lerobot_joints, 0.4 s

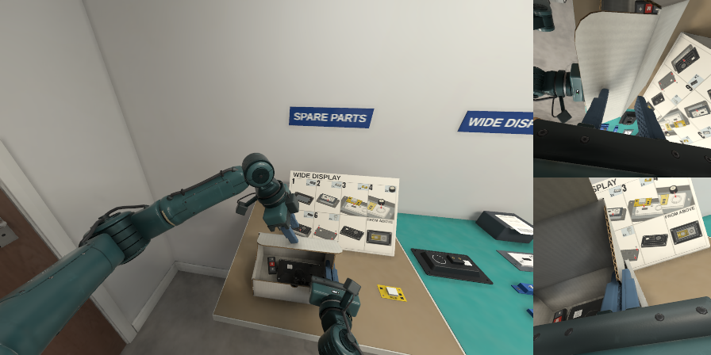R joints -1 12 -37 107 -60 -46 72, 500 -108 115, 99 -7 -15, -8 -100 -6, 2. L joints 69 25 -61 97 77 -85 -27, 487 8 248, 12 -42 -90, 99 0 14, 40. Torso joints 450. Base. Camera 118 16 606, 87 15 -47, 17 -98 0
{"right_j1.pos": -0.9, "right_j2.pos": 11.7, "right_j3.pos": -36.9, "right_j4.pos": 106.9, "right_j5.pos": -59.9, "right_j6.pos": -46.3, "right_j7.pos": 71.9, "right_grip.pos": 2, "left_j1.pos": 69.3, "left_j2.pos": 24.7, "left_j3.pos": -61.2, "left_j4.pos": 97.3, "left_j5.pos": 76.7, "left_j6.pos": -85.2, "left_j7.pos": -26.6, "left_grip.pos": 36, "t1.pos": 450.0, "forward.pos": 0.0, "left.pos": 0.0, "turn_left.pos": 0.0}

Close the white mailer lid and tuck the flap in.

{"right_j1.pos": -0.2, "right_j2.pos": 11.4, "right_j3.pos": -37.0, "right_j4.pos": 106.7, "right_j5.pos": -58.3, "right_j6.pos": -47.3, "right_j7.pos": 69.7, "right_grip.pos": 0, "left_j1.pos": 65.5, "left_j2.pos": 24.3, "left_j3.pos": -63.2, "left_j4.pos": 94.1, "left_j5.pos": 73.8, "left_j6.pos": -81.0, "left_j7.pos": -30.0, "left_grip.pos": 37, "t1.pos": 449.7, "forward.pos": 0.1, "left.pos": 0.1, "turn_left.pos": 0.0}
